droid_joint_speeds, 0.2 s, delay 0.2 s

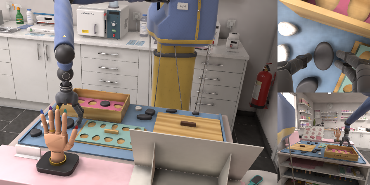R joints 88 70 -119 84 -59 2 17, 662 -714 873, 1 0 -100, 4 100 0, 64, tips 0 -44 176, 15 43 178, -15 42 178. Torso joints 871. Base. Camera 1942 -504 1629, -90 10 -42, 9 99 5

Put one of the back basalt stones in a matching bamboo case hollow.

[0.00, 0.00, 0.00, 0.00, 0.00, 0.00, 0.00, 0.67, 0.000, 0.019, 0.000, 0.000, -0.014, 0.000, 0.000, -0.019, 0.000, 0.000, 0.000, 0.000, 0.00]
